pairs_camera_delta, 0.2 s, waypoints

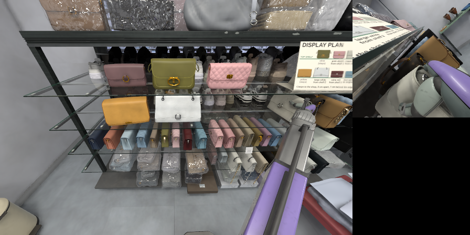R 767 -95 744, 11 -50 86, 99 6 -9, 46, tips 15 13 123, 21 79 124, -1 70 124, -13 71 119, -28 97 101. Base. Head -2 33. Camera 1347, 0 -84 -55

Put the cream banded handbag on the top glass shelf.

position x=-1 y=-1 z=-2 rotation rx=+0.7 ry=-0.2 rz=-0.1 grip=-15 thumb thumb_x=+3 thumb_y=+37 thumb_z=-12 index index_x=+0 index_y=-3 index_z=+0 middle middle_x=+6 middle_y=-26 middle_z=-10 ring ring_x=+1 ring_y=-3 ring_z=+0 little little_x=+0 little_y=+2 little_z=-1 | base forward=+0 left=+0 turn_left=+0.0 | head pan=-0.1 tilt=+0.0
